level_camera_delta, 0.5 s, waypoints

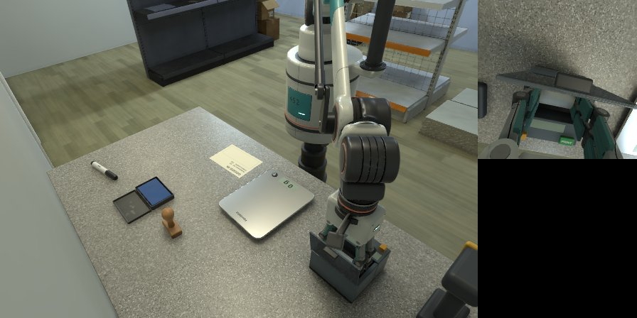R 174 551 361, 0 100 0, -63 0 77, 55. Camera 625, -4 62 78, 100 7 0

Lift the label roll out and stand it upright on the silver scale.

R500488500500500500490
